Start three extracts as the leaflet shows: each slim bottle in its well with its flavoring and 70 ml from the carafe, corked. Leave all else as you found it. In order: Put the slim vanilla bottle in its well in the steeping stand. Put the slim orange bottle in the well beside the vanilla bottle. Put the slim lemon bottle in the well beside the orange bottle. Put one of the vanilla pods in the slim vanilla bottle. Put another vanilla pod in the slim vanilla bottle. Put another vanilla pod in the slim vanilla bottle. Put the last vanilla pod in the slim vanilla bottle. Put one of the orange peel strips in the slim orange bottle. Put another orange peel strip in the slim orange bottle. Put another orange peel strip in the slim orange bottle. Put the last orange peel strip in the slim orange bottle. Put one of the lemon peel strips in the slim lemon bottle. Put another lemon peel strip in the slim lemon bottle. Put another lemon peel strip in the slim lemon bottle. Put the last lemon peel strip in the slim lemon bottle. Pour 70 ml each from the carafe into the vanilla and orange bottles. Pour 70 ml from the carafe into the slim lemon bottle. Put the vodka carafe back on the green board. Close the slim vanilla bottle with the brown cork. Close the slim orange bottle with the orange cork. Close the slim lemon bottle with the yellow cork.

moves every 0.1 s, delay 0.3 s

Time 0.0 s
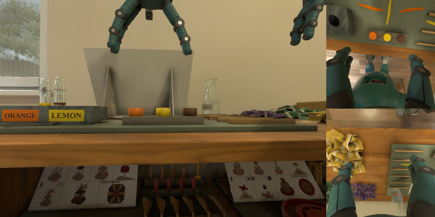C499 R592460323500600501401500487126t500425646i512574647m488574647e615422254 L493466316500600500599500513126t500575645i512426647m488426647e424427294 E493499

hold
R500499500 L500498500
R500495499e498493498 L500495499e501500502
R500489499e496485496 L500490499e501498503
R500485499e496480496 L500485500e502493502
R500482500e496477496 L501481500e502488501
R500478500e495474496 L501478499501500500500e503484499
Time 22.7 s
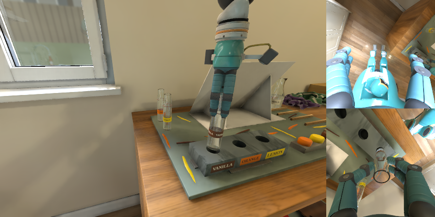C521 R534530325500600499457499410026t500478645i512521647m488521647e602444314 L444465288500600500570500572126t500575645i512426647m488426647e419433223 E454521

hold
R500501500
R500503500e503513504
R500504500e504516504
R500504500e502512503
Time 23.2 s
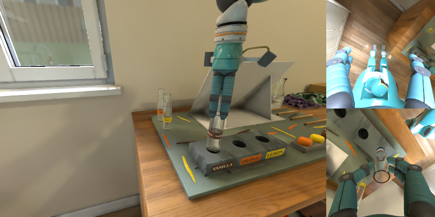C521 R534531325500600499457499410026t500478645i512521647m488521647e603446314 L444465288500600500570500572126t500575645i512426647m488426647e419433223 E454521

R501505500e500509502
R500504500e501508501
R500504500e501508502
R500505500e500508502
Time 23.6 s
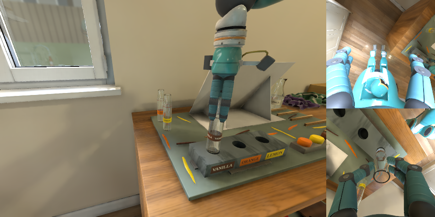C521 R534533325500600499457499410026t500478645i512521647m488521647e604452316 L444466288500600500570500572126t500575645i512426647m488426647e419433222 E454521

R499503500e500507502
R500505499e500508502
R500504500e500505501
R500504500e499507502
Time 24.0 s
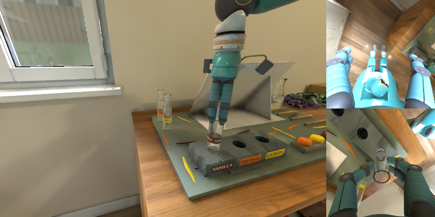C521 R534535325500600499457499410026t500478645i512521647m488521647e605455316 L444465288500600500570500572126t500575645i512426647m488426647e419433223 E454521

R500504500
R500504500
R500505500
R500504500
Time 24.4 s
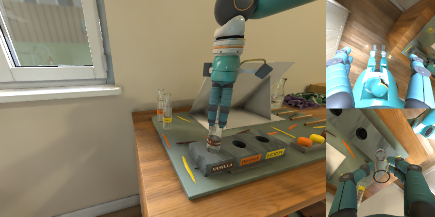C521 R534537325500600498457499410026t500478645i512521647m488521647e605457317 L444465288500600500570500572126t500575645i512426647m488426647e419433222 E454521

R500504500
R500504500
R500503500
hold
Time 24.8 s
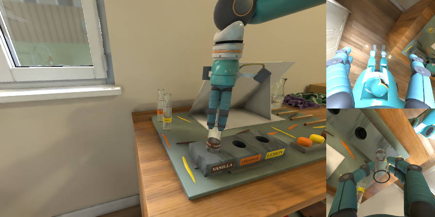C521 R534539325500600499457499410026t500478645i512521647m488521647e605460317 L444465288500600500570500572126t500575645i512426647m488426647e419433222 E454521

hold
R500500500
hold
hold
hold
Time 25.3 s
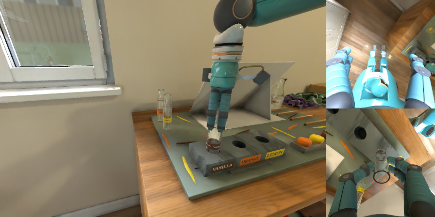C521 R534539326500600499457499410026t500478645i512521647m488521647e605460318 L444466288500600500570500572126t500575645i512426647m488426647e419433223 E454521

R500500500
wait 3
Rt500511497i500490497m500490497
Rt500503499i500497499m500497499
Rt500499500i500501500m500501500
Rt500498500i500502500m500503500
Rt500497500i500503500m500504500
Rt500496500i500505500m500505500
Rt500492500i500509500m500508500
Rt500494500i500507500
hold
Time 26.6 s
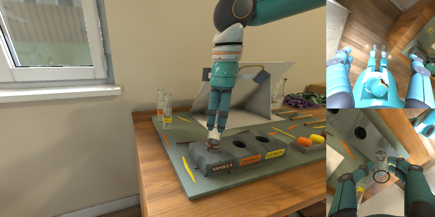C521 R534539325500600499457499410033t500474646i512524647m488524647e605460318 L444465288500600500570500572126t500575645i512426647m488426647e419433223 E454521

hold
hold
hold
R501497500
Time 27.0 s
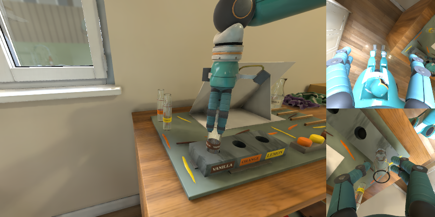C521 R534539325500600499457499410047t500468646i512532647m488531647e605460318 L444465288500600500570500572126t500575645i512426647m488426647e419433222 E454521

R501493500
R500483500
R499474501500499501500t500496500i500503500m500504500
R495471504499498504500e485437481
R489471509500498508500t500496500e489451480
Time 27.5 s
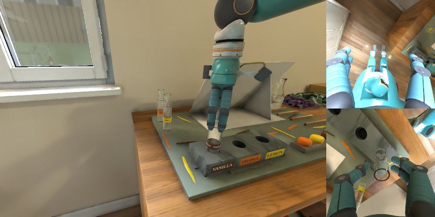C521 R534534326500600499457499410047t500468646i512532647m488532647e605454316 L444465288500600500570500572126t500575645i512426647m488426647e419433222 E454521

R483480517500498511500t500498500e499484491
R479490525500497512500i500501500
R477498532501497511500
R475503537502497508500e508571528
